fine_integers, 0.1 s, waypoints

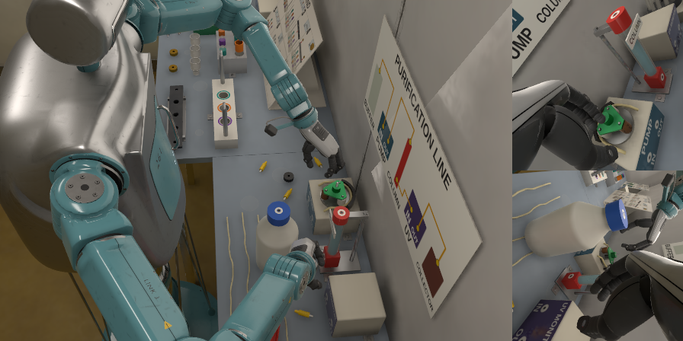R 427 -202 179, 47 -4 -88, 8 100 0, 35, tips 15 22 124, 21 72 125, 4 71 125. L 483 97 168, 2 1 -100, -81 58 -1, 35, tips 15 -22 124, 21 -72 126, 4 -72 125. Base. Camera 252 -710 1146, 6 64 -77, 100 -8 1
42747,-20170,17911,1112,26496,-323,3496,1520,2173,12414,2105,7197,12510,417,7141,12531,48313,9710,16767,-14301,27756,55,3524,1479,-2163,12414,2114,-7190,12576,353,-7185,12527,0,0,0

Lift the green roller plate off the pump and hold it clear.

42758,-20184,17927,1109,26499,-314,3498,1526,2102,12432,2102,7113,12536,419,7160,12537,52062,6402,15767,-12251,28848,-11,3513,1485,-2174,12415,2115,-7175,12574,356,-7191,12524,2,2,0
